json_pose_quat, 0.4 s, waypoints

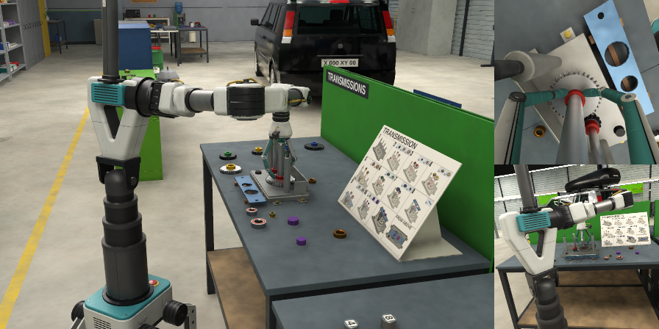R 272 -518 62, 0 0 -100, 31 95 0, 35, tips 0 -24 198, 18 10 198, -22 14 199. Base. Camera -1268 -1204 665, 84 44 -32, 47 -88 0
{"arm": {"position": [0.272, -0.518, 0.062], "rotation": [0.000, 0.156, 0.988, 0.001], "gripper": 0.035, "thumb": [0.000, -0.024, 0.198], "index": [0.018, 0.010, 0.198], "middle": [-0.022, 0.014, 0.199]}, "base": [0.000, 0.000, 0.000]}

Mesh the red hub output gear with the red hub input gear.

{"arm": {"rotation": [-0.001, 0.155, 0.988, 0.001], "gripper": 0.042, "thumb": [0.000, -0.028, 0.198], "index": [0.021, 0.012, 0.198], "middle": [-0.025, 0.016, 0.199]}}
